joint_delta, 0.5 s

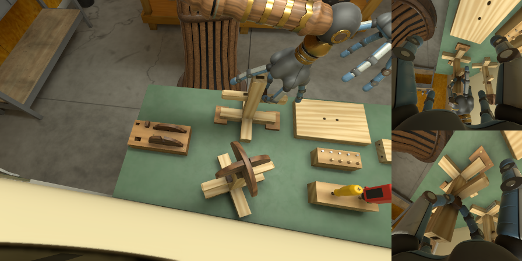R joints -9 83 -102 73 88 -94 92, 587 182 218, -6 -30 -95, 99 -16 -1, 24, tips 0 -21 178, 126 0 172, 0 22 179, -126 0 171. L joints 94 61 -86 109 -84 89 69, 530 442 268, 9 -57 -82, 60 69 -41, 195, tips 0 110 179, 110 0 178, 0 -110 178, -109 0 179. Torso joints 469. Base. Camera 990 -24 802, -41 -7 -91, 1 100 -8

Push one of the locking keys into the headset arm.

R500499494500500508500485t500503498i500500499m500494497r500500500 L500501501501501500501500t500500500i500500500m500500500r500500500 T499 B500500500
